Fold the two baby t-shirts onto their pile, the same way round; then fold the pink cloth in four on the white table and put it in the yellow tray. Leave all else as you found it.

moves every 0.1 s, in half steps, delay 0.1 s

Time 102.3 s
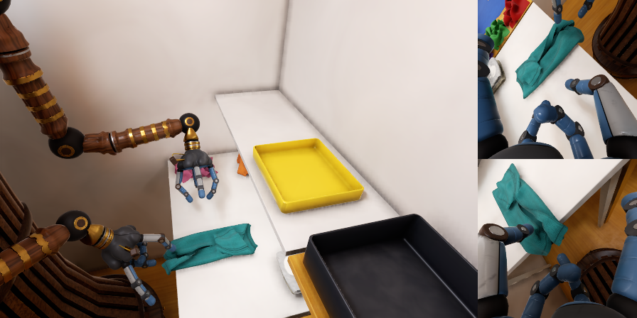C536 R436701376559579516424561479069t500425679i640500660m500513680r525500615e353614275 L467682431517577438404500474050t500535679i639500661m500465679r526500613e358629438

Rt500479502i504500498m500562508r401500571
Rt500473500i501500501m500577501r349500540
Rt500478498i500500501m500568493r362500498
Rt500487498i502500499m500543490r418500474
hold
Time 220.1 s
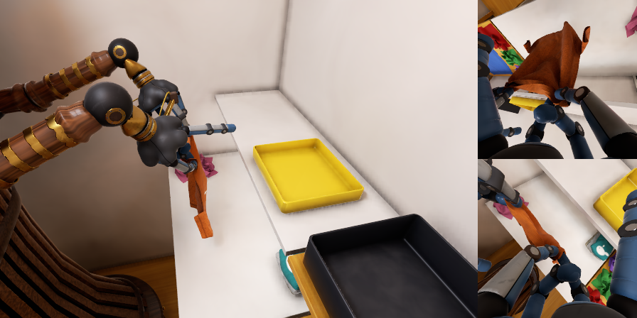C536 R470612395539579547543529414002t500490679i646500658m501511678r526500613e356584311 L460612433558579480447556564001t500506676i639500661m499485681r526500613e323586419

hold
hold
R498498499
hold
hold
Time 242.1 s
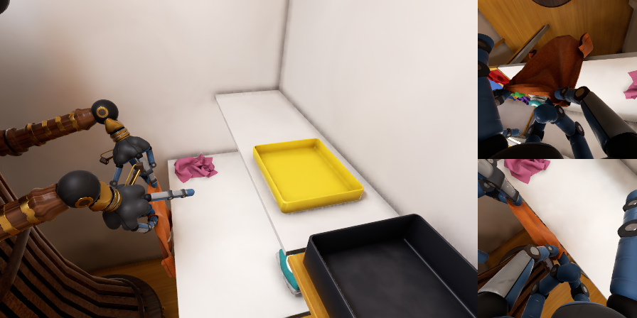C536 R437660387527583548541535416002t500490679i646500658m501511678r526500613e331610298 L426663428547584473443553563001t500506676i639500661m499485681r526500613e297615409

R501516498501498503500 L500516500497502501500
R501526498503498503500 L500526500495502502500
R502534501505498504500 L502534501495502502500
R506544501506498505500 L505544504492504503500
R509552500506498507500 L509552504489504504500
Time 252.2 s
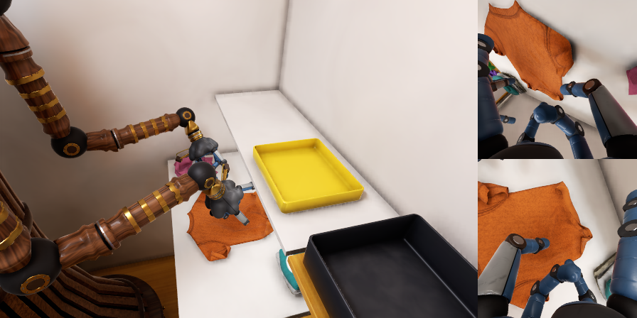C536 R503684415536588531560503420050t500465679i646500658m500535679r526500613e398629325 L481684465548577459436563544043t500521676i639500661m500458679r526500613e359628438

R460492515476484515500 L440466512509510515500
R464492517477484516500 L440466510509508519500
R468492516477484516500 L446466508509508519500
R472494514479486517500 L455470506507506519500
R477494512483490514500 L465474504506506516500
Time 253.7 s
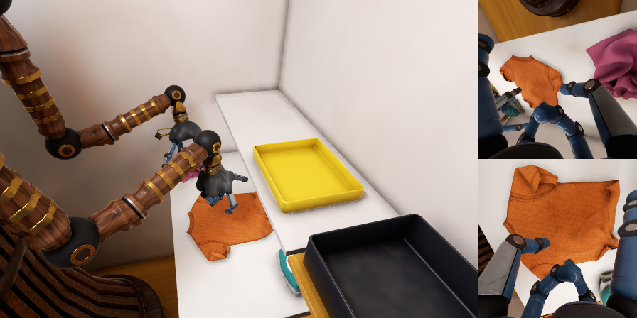C536 R488682420512599505576494436051t500465679i646500658m500535679r525500614e414625337 L457672469524590465429541557043t500521676i639500661m500458679r526500613e355629436

Rt500447504i473500517m500558503r409500567
Rt500442497i471500516m500558497r388500544
Rt500460494i479500510m500542493r407500511
Rt500479495r444500494
Rt500490497
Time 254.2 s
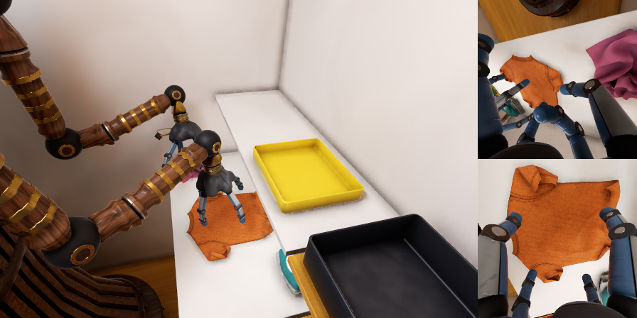C536 R488682420512599505576494436194t500393680i611500678m500607680r400500682e414625337 L457672469524590465429541557043t500521676i639500661m500458679r526500613e355629436

hold
hold
Rt500503500i499500500m499500500r500500499
R498500499500498500500t500513500i493500500m500494500r506500499
R497502501499498502500t500513500i488500500m500489500r511500500
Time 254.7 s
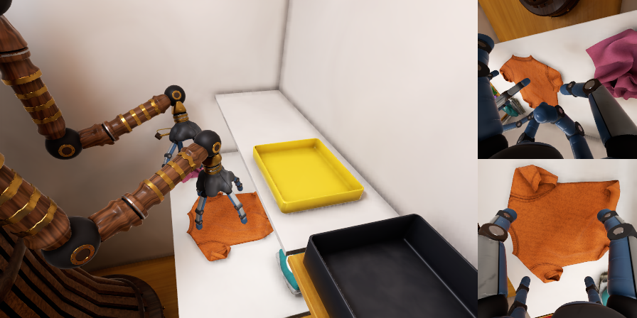C536 R488682420512599505577494436196t500391679i609500679m500609679r392500679e414625337 L457672469524590465429541557043t500521676i639500661m500458679r526500613e355629436

R497506503498496505500t500510500i489500500m500489500r512500500
R498508505497496507500t500506500i489500500m500489500r512500500
R498510505497494507500t500505500i489500500m500489500r511500500
R497510507497494507500t500505500i489500500m500489500r510500500
R497510507496494509500t500506500i496500500m500496500r504500500
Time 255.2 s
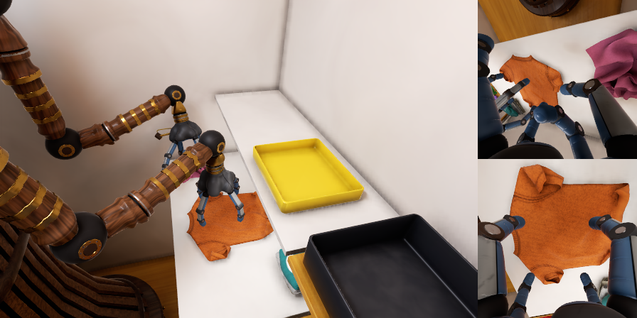C536 R488684422507600503580497440164t500407679i590500679m500590679r410500679e417624339 L457672469524591465429541557043t500521676i639500661m500458679r526500613e355629436

R498512505496492509500t500507500i496500500m500496500r503500500
R498514504498492505500t500499500i495500500m500495500r505500500
R497514503498494504500t500506501i482500500m500482500r518500500
R497514501498494504500t500502500i500500499m500500499r501500500
R498514499499494502500t500507500i496500500m500496500r504500500
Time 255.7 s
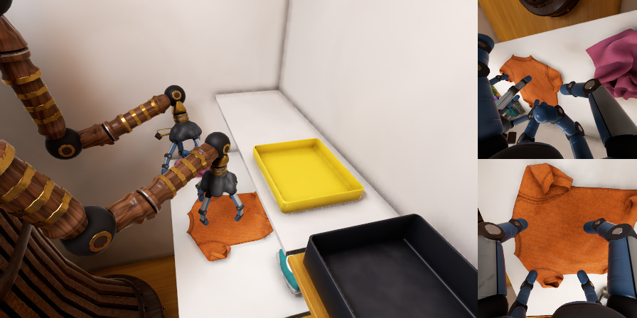C536 R487688424500600500583500445143t500414680i577500679m500577679r424500679e421622342 L457672469524590465429541557043t500521676i639500661m500458679r526500613e355629436

R498516499500494500500t500500499i508500500m500508500r491500500
R498516499
R499514497502496501500i505500500m500505500
R499514497
R499512497500496500500
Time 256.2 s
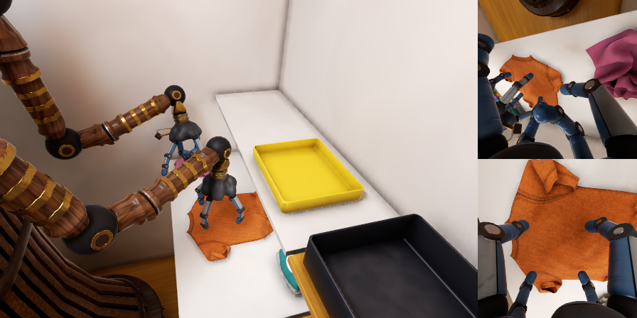C536 R487693424499600500586501449149t500415679i584500679m500584679r415500679e422622343 L457672469524590465429541557043t500521676i639500661m500458679r526500613e355629436

R499510497
R499508497
hold
R498500499
hold
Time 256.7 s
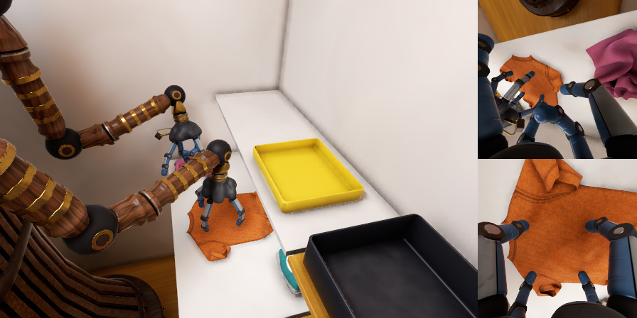C536 R487695424499600499587500450149t500415679i584500679m500584679r415500679e422622343 L457672469524590465429541557043t500521676i639500661m500458679r526500613e355629436

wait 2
R499500497
R499504497
R499506497
R499506497
R499508497
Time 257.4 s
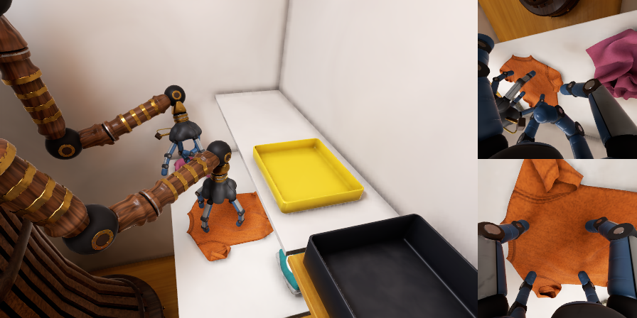C536 R487697424499600499587500450149t500415679i584500679m500584679r415500679e422622343 L457672469524590465429541557043t500521676i639500661m500458679r526500613e355629436

R499512497
R499512497
R498510499
R498510499
R499508497
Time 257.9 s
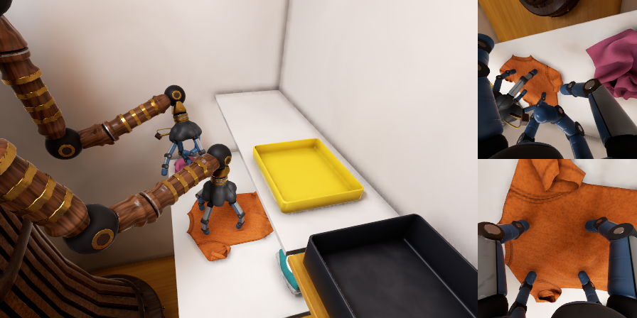C536 R487700424499600499587500450149t500415679i584500679m500584679r415500679e422622343 L457672469524590465429541557043t500521676i639500661m500458679r526500613e355629436

R499506497
R499504497i501500500
hold
Rm500501500
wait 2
R499502497500496500500i502500499m501501499r500500499
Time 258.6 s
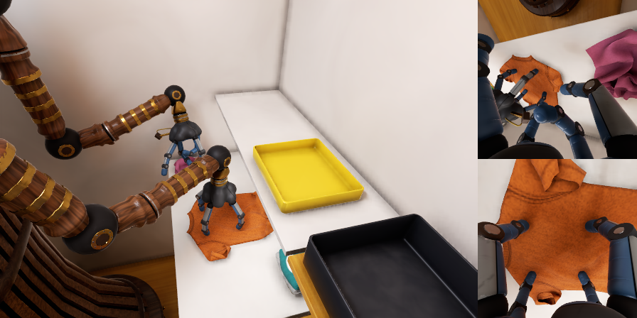C536 R487701424500600500587500450149t500415679i584500679m500584679r415500679e422622343 L457672469524590465429541557043t500521676i639500661m500458679r526500613e356629436

R499502497500492500500
R499502497499486502500i502500500
R501502498499482502500r501501500
R502502496500480500500
R500502496500476500500
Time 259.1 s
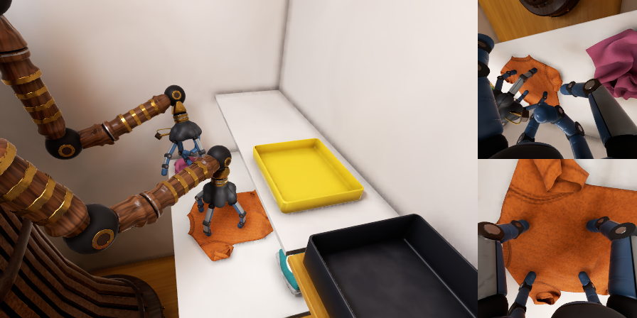C536 R487701424500600500592500460150t500415679i586501678m500585678r415500678e422622343 L457672469524590465429541557043t500521676i639500661m500458679r526500613e355629436

R499502497499474502500i499499501m500501501
R501502498499472502500
R500502496500472500500m500500501r500500501
R500502496500474500500i498499500
R499502497499474502500i498498500m501499500
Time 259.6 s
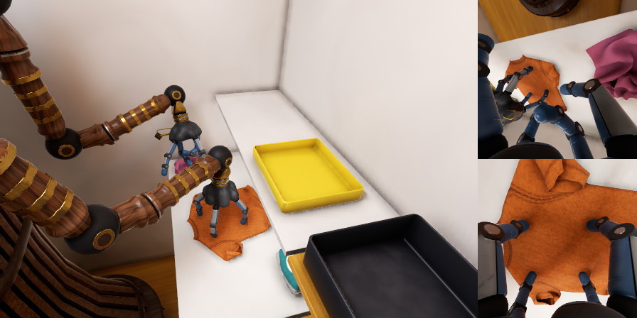C536 R488701424500600500599500483151t500415679i586501679m500586679r415500679e423622342 L457672469524590465429541557043t500521676i639500661m500458679r526500613e355629436

R499502497499472502500m501499500
R499502497500472500500m501499500
R500502496500474500500i499499500m501499500r501501500
R500502496499474502500
R500502496499474502500m501499500
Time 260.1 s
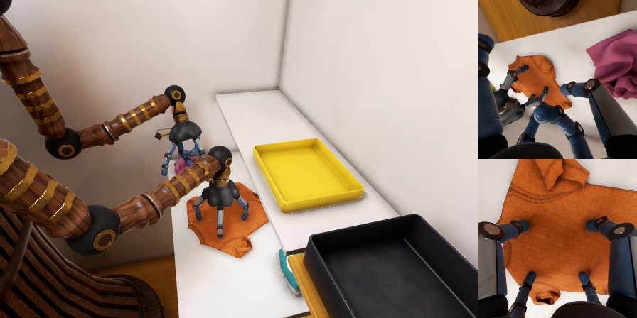C536 R488701424500600500600500507150t500415679i585500679m500585679r415500679e424621342 L457672469524590465429541557043t500521676i639500661m500458679r526500613e355629436

R497502497500472500500i499499500
R497502497500472500500
R500502496499474502500
R500502496499474502500
R500502496500472500500
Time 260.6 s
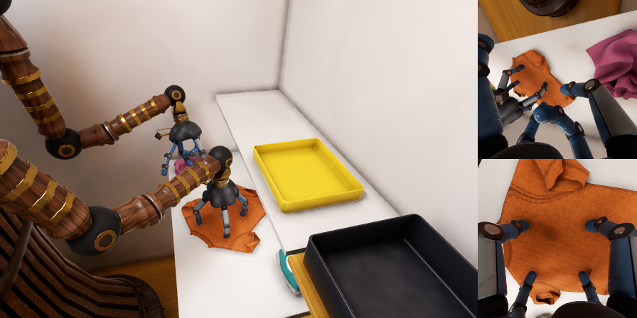C536 R489701423500600500595500531150t500415679i584500679m500585679r415500679e424621342 L457672469524590465429541557043t500521676i639500661m500458679r526500613e355629436

R497502497500472500500
R497502497499474502500
R497502497499474502500
R500502496500472500500
R500502496500474500500i500500501m500499500
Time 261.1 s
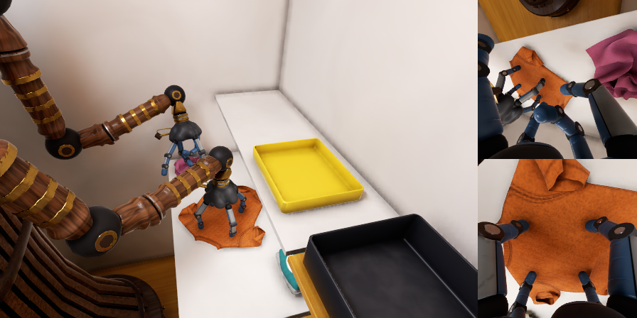C536 R489701423500600500585500553150t500415679i584500679m500585679r415500679e425621341 L457672469524590465429541557043t500521676i639500661m500458679r526500613e355629436

R498502495499474502500r500501500
R498502495499472502500
R500502496500472500500
R500502496500474500500
R498502495500474500500i499499500m501500500
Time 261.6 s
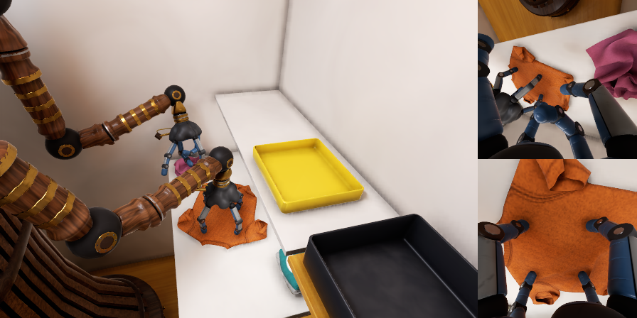C536 R489701423500600500569500572149t500415679i585501679m500584679r415500679e425621340 L457672469524590465429541557043t500521676i639500661m500458679r526500613e355629436

R498502495500474500500
R500502496498476499500m500501500
R499502497497480501500
R497502497499486502500
R497502497500490500500i499498499
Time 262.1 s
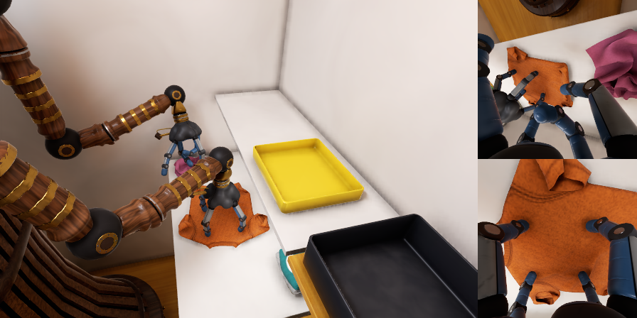C536 R489701422500600500554500584150t500415679i585501679m500585679r415500679e426621340 L457672469524590465429541557043t500521676i639500661m500458679r526500613e355629436

hold
R499502497i500499500m501500501
R499502497500498500500
hold
hold
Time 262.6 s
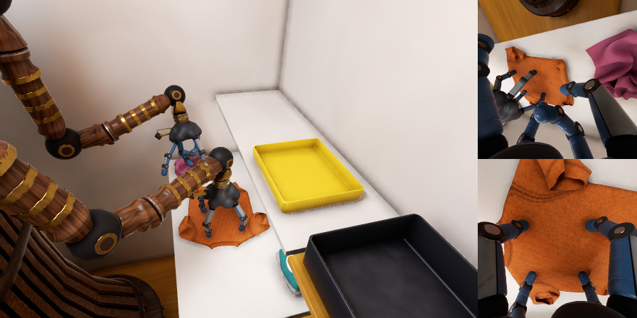C536 R489701422500600500550500587150t500415679i584499679m500585679r415500679e425621339 L457672469524590465429541557043t500521676i639500661m500458679r526500613e355629436

hold
R499502497499496502500
R497502497497490501500
R497502497498486499500m502500499
R497502497500482500500r500500501
R500502496499478502500r500499500
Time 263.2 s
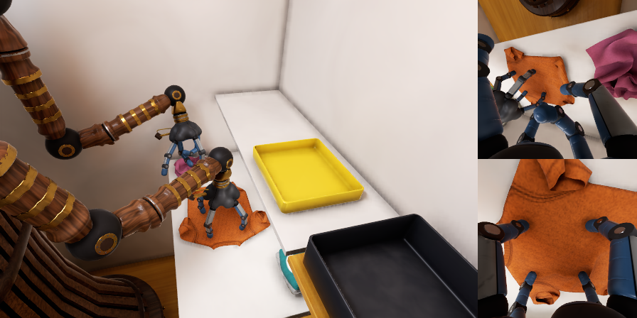C536 R489701422500600501542499591150t500415679i585500679m501585679r415500679e425621339 L457672469524590465429541557043t500521676i639500661m500458679r526500613e355629436

R500502496499474502500
R500502496500472500500i500500501
R497502497500472500500i500500501r500501500
R497502497499470502500i499500500m500499500
R500502496500470500500r500502500
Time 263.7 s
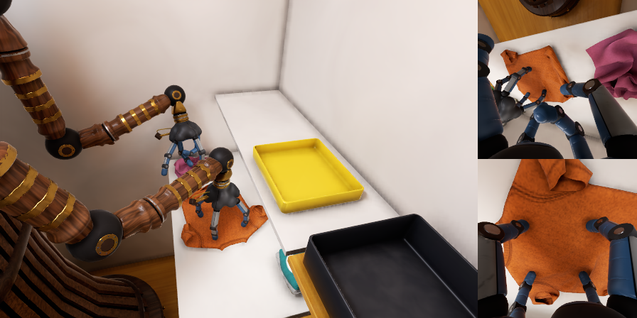C536 R489701422499600500518500598150t500415679i585501679m501585678r415499679e426621339 L457672469524590465429541557043t500521676i639500661m500458679r526500613e355629436

R500502496500472500500m499500500
R498502495500472500500i500499500m499500501
R500502496498472499500r501501501
R500502496500472500500
R500502496500472500500
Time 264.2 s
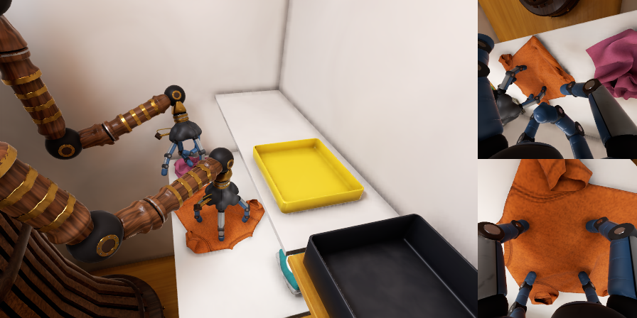C536 R489701421500600500492500600150t500415679i585500679m499585679r415500679e427621338 L457672469524590465429541557043t500521676i639500661m500458679r526500613e355629436

R498502495500472500500r501501500
R498502495497472501500i500498500
R498502495497472501500m501499500
R500504496500472500500
R498504495500472500500
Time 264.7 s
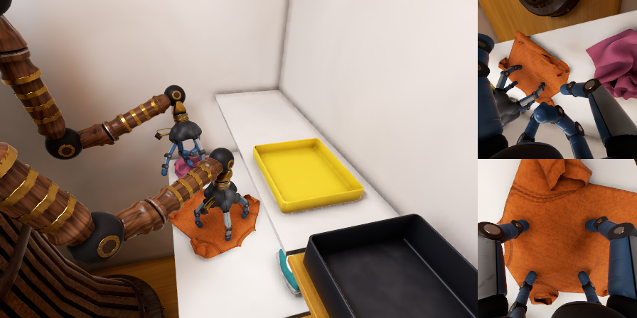C536 R490701421500600500467500594150t500415679i585499679m499585679r416500679e427621337 L457672469524590465429541557043t500521676i639500661m500458679r526500613e355629436

R498502495500472500500
R498502495498470499500
R498502495498470499500i500499500
R498502495500472500500i500500501
R498502495500472500500i500501500
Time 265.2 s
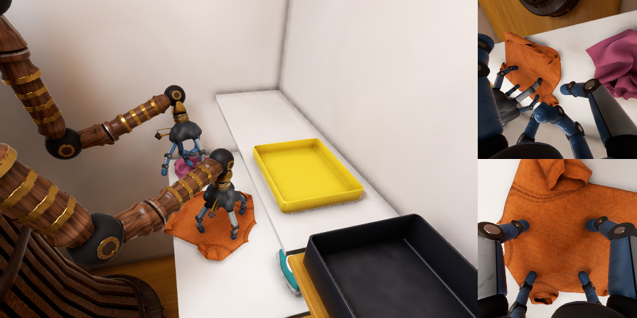C536 R489701420500600501444499583150t500415679i585499679m500585679r416500679e428621336 L457672469524590465429541557043t500521676i639500661m500458679r526500613e355629436

R496502494498472499500m501500500
R496502494498472499500
R496502494500472500500i500499500r500500499
R494502493500472500500
R494502493498472499500
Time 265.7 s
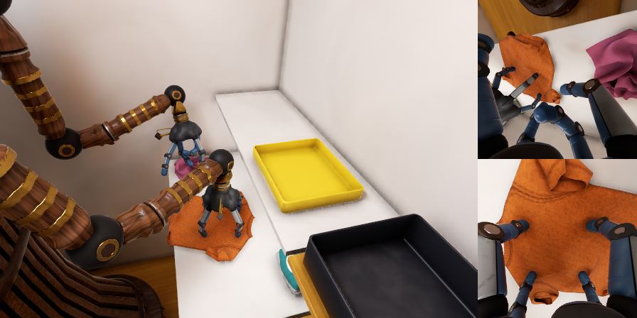C536 R489701419500600500425499566150t500415679i585501679m500585679r416500678e428621335 L457672469524590465429541557043t500521676i639500661m500458679r526500613e355629436

R494502493498472499500r499500500
R494502493500472500500i500498500r499500501
R494502493500474500500m501499500
R496502494498480499500
R496502494498486499500i499499500
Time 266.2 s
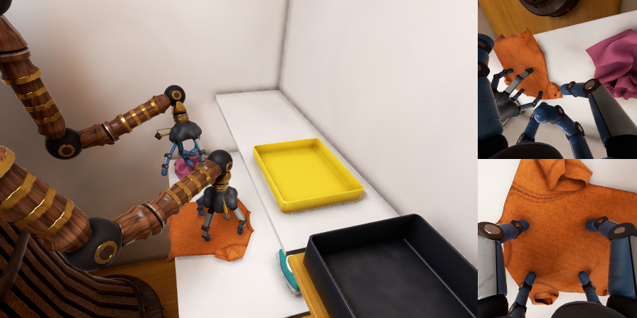C536 R488701418500600500412500547150t500415679i585499679m500585679r414500679e427622334 L457672469524590465429541557043t500521676i639500661m500458679r526500613e355629436

R495502496500488500500r501501500
Rr502501500
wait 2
Ri500500501
hold
R497496497t500505500i494500500m500495500r506500500
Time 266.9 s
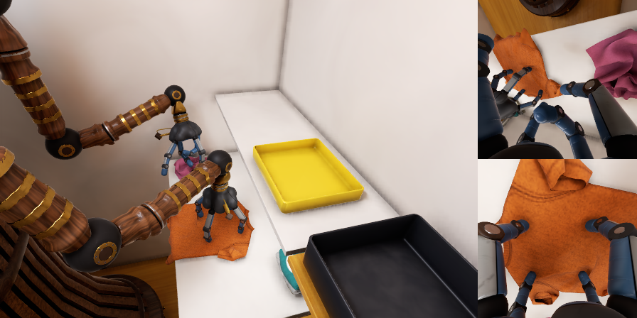C536 R488701418499600500409499542150t500415679i584500679m500584679r415500679e427622333 L457672469524590465429541557043t500521676i639500661m500458679r526500613e355629436

R497486497t500511500i489500500m500489500r511500500
R499472497t500511500i489500500m500488500r513500500
R499456497t500508500i488500500m500488500r512500500
R495442496t500504500i488500500m500488500r512500500
R490430493503500499500t500504500i488500500m500488500r512500500
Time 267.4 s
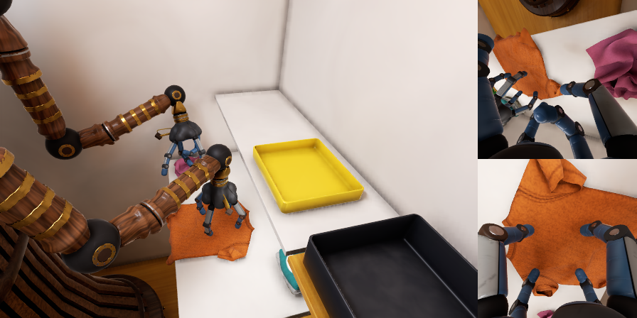C536 R487692417500600500409500542121t500428679i568500679m500568679r431500679e426622332 L457672469524590465429541557043t500521676i639500661m500458679r526500613e355629436

R486432487508500497500t500508500i488500500m500488500r512500500
R484444477517502492500t500512500i488500500m500488500r512500500
R484458473522504490500t500512500i487500500m500488500r512500500
R486472474520504489500t500512500i487500500m500488500r512500500
R490484478517504492500t500512500i487500500m500488500r512500500
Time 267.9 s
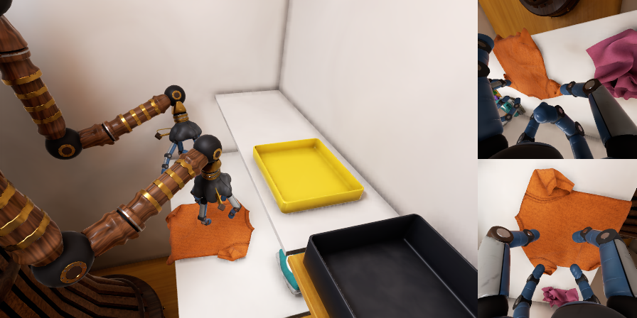C536 R484678413507599515410500544087t500443679i550500679m500550679r450500679e409627326 L457672469524590465429541557043t500521676i639500661m500458679r526500613e355629436

R491492485512502492500t500512500i487500500m500488500r512500500
R496496489507502494500t500512500i493500500m500488500r512500500
Rt500512500i494500500m500495500r505500500
Rt500510500i496500500m500495500r505500500
Rt500506497i486500495m500488495r512500496
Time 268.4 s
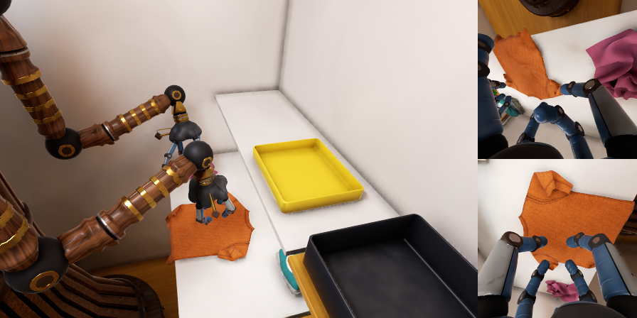C536 R483677411511597521411500545057t500461679i538500679m500537679r463500679e401628325 L457672469524590465429541557043t500521676i639500661m500458679r526500613e356629436

R496498498t500501500i498500500m500498500r502500500
Rt500501501i494500501r494500500
Ri492500498r487500504
Ri488500495r487500504
Ri488500494r487500503
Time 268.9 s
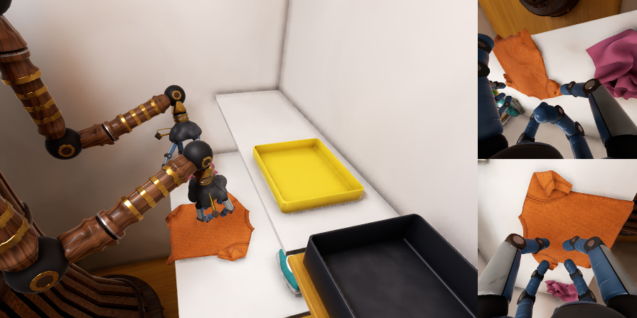C536 R483677411511597521411500545049t500465679i524500676m500534679r458500681e401628325 L457672469524590465429541557043t500521676i639500661m500458679r526500613e356629436

Ri488500494r487500503
Ri489500493r487500502
Ri489500493r487500502
Ri489500493r486500501
Ri490500492r486500501
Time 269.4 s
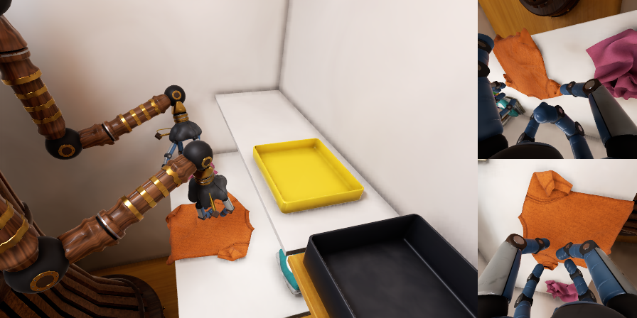C536 R483677411511597521411500545049t500466679i507500666m500535679r438500684e401628325 L457672469524590465429541557043t500521676i639500661m500458679r526500613e356629436

Ri490500492r486500500
Ri490500492r486500500
Ri491500491r486500499
Ri491500491r486500499
R499500502500498500500i492500491r486500498
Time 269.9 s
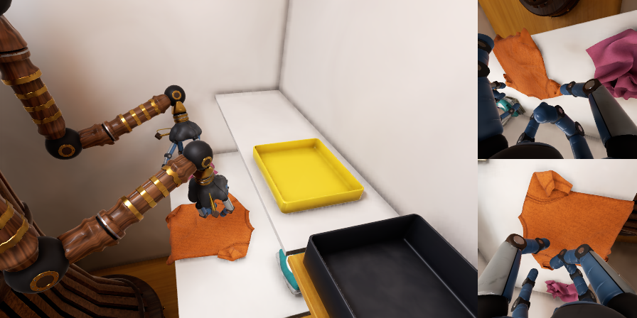C536 R483677411511597521411500545049t500466679i493500654m500535679r418500684e401628325 L457672469524590465429541557043t500521676i639500661m500458679r526500613e356629436

R500500509i492500491r486500498
R502500516501496498500i492500490r486500497
R502502525502494496500i493500490r486500496
R502504534503490497500i493500490r486500496
R501506542503488497500i494500490r487500495
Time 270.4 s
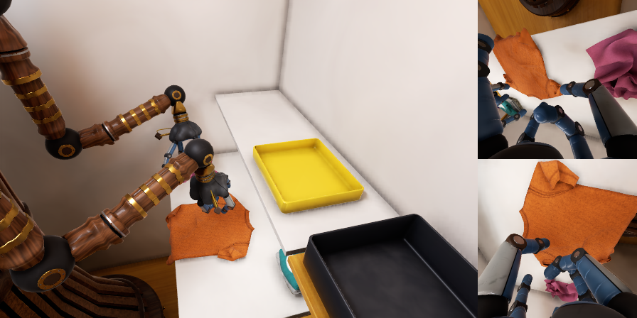C536 R483677416511597522409501542049t500466679i481500640m500535679r397500680e404628326 L457672469524591465429541557043t500521676i639500661m500458679r526500613e356629436

R504508546503488497500i494500490r487500495
R505508548503488497500i495500489r487500494
R505508548503488497500i496500491r487500494
R503510547503488497500i498500493r487500493e547488508
R504512546505486498500i499500494r489500493
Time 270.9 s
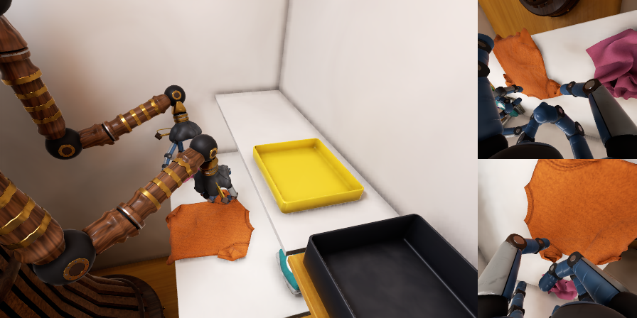C536 R485681431511596525405503530050t500466679i473500624m500535679r374500671e417625329 L457672469524591465429541557043t500521676i639500661m500458679r526500613e355629436

R506514545504486500500i500500495r491500494
R505514546506486501500i500500496r492500494
R505512546506486501500i501500496r492500494
R504514546506486501500i501500496r494500495
R504516544506486501500i501500496
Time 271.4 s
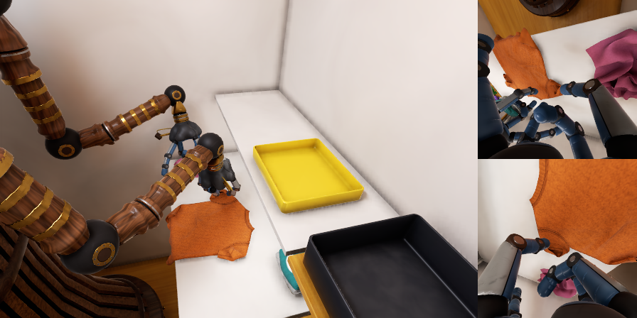C536 R487685444506595530401501517050t500466679i474500616m500535679r361500662e428621333 L457672469524591465429541557043t500521676i639500661m500458679r526500613e355629436

R505522542506486501500i500500497
R503528537506488501500i500500498
R502532525505494502500
R501532513504498502500
R500530504
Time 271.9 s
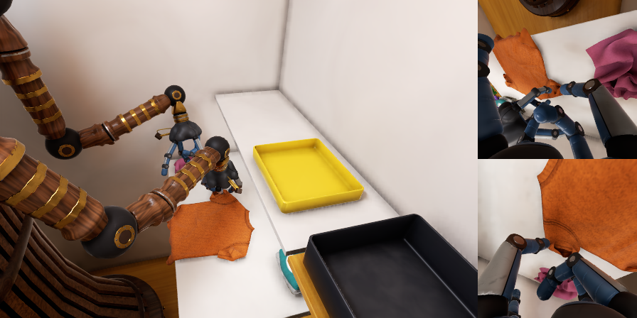C536 R488692453502594533400499508050t500466679i474500614m500535679r361500661e435618338 L457672469524591465429541557043t500521676i639500661m500458679r526500613e355629436

R500522500
R499514497
hold
hold
hold
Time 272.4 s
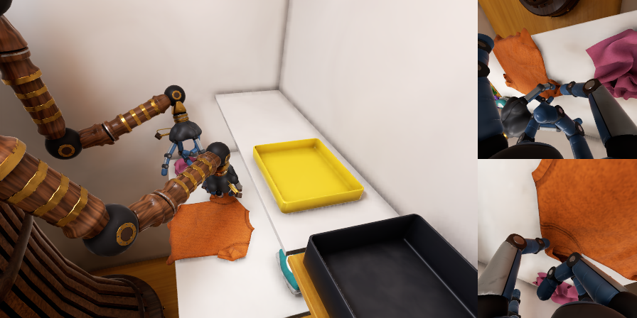C536 R488697454502594534400499508050t500466679i474500613m500535679r361500661e435618339 L457672469524590465429541557043t500521676i639500661m500458679r526500613e355629436

hold
hold
hold
R500498496
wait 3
R498506499
R500514500
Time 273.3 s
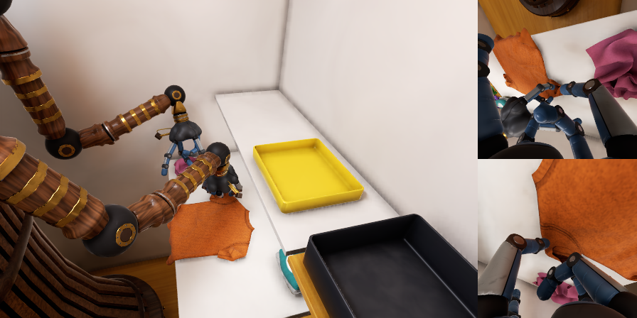C536 R488697453502594534400500508050t500466679i474500613m500535679r361500661e435618339 L457672469524590465429541557043t500521676i639500661m500458679r526500613e355629436

R501518498
R501514498
R499508497
R499502497
hold
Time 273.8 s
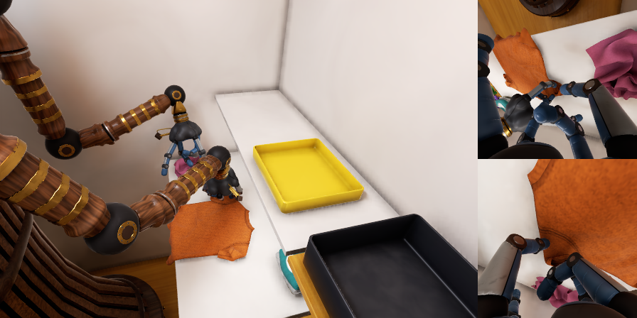C536 R488701454502594534400499508049t500466679i474500613m500534679r361500661e436617340 L457672469524590465429541557043t500521676i639500661m500458679r526500613e355629436

hold
Rt500509501m500494501
hold
Rt500509500
Rt500510499m501494500
Rt500510499m501494500
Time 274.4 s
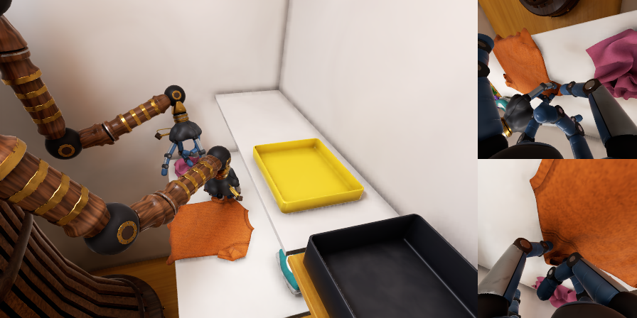C536 R488701454502594534400499508034t500476680i474500613m499529680r361500661e436617340 L457672469524590465429541557043t500521676i639500661m500458679r526500613e355629436

Rt500509500m501494500
Rt500508500m501494500
Rt500512497m501494500
Rt500510496m501494500
Rm501494500
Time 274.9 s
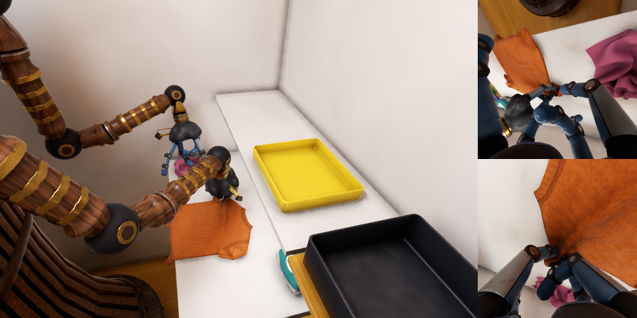C536 R488701454502594534400499508005t500494677i474500613m499519679r361500661e436617340 L457672469524590465429541557043t500521676i639500661m500458679r526500613e355629436

Rt500503498m501494500
Rt500502498m501493499
Rm501491497
Rm501490496
hold
